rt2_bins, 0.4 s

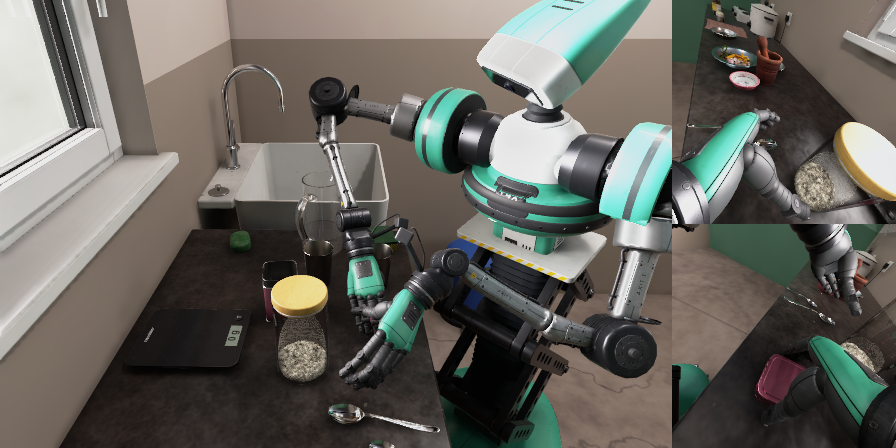R 357 -129 815, -15 21 -97, 70 71 5, 96, tips 15 -9 124, 21 103 125, 4 105 125, -13 105 122, -28 104 103. L 538 -52 912, 46 -65 -60, -78 -62 8, 96, tips 15 25 115, 21 -119 116, 4 -119 117, -13 -120 114, -28 -116 94. Camera 960 356 1466, -61 -63 -48, -72 69 0

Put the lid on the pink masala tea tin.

0 128 128 128 128 128 128 7 128 132 129 128 122 128 128 124 128 128 124 128 128 123 130 128 128 128 128 128 128 0 129 125 129 128 133 131 128 131 130 128 132 130 128 131 130
